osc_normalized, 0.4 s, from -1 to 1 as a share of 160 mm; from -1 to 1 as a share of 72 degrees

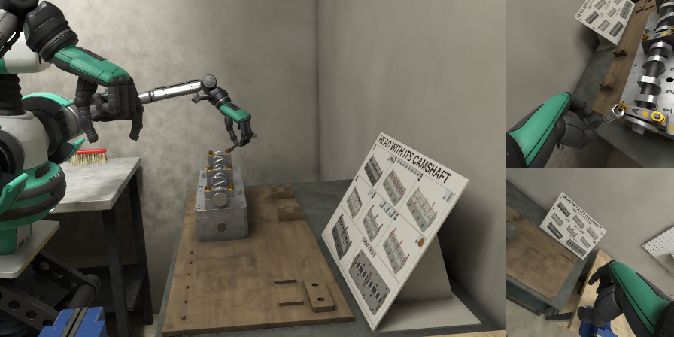R 345 -347 1216, 0 0 -100, 100 1 0, 30, tips 15 16 125, 15 78 126, 6 44 74, -10 40 66, -22 39 59. L 558 485 1016, 7 5 -100, -81 59 -3, 8, tips 14 -35 125, 23 -58 125, 5 -58 124, -10 -43 56, -22 -42 51. Base. Camera 521 -1082 1341, 5 97 -26, 100 -6 -5

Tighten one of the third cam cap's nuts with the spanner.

[0.000, 0.000, 0.000, 0.000, 0.000, 0.000, 0.37, 0.000, 0.000, 0.000, 0.000, 0.000, 0.000, 0.000, 0.000, 0.000, 0.000, 0.000, 0.000, 0.000, 0.000, 0.000, 0.006, 0.009, 0.086, 0.001, -0.002, 0.008, 1.00, 0.000, 0.000, 0.000, 0.000, 0.000, 0.000, 0.000, 0.000, 0.000, 0.000, 0.000, 0.000, 0.000, 0.000, 0.000, 0.000, 0.000, 0.000]
